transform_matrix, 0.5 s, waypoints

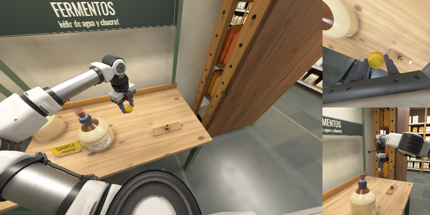R 663 100 262, 0 0 -100, 75 -66 0, 45. Base. Camera 250 -12 669, 69 -10 -72, -15 -99 0
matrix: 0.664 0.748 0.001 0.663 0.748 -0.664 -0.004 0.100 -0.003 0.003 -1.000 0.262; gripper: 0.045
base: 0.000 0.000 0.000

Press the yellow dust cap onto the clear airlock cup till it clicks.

matrix: 0.584 0.812 0.001 0.655 0.812 -0.584 -0.002 0.281 -0.001 0.002 -1.000 0.345; gripper: 0.034
